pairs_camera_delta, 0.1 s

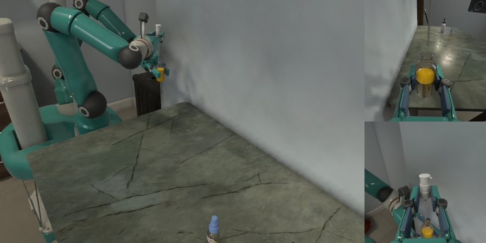R -91 -316 1065, 29 -52 81, 96 14 -25, 21. L -80 -193 1140, 55 60 -58, -82 30 -48, 31. Camera 595, 0 -85 -52

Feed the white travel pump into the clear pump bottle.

R: position x=+1 y=+3 z=+2 rotation rx=+0.0 ry=+0.0 rz=+0.0 grip=-9 | L: position x=+0 y=+0 z=+0 grip=-9
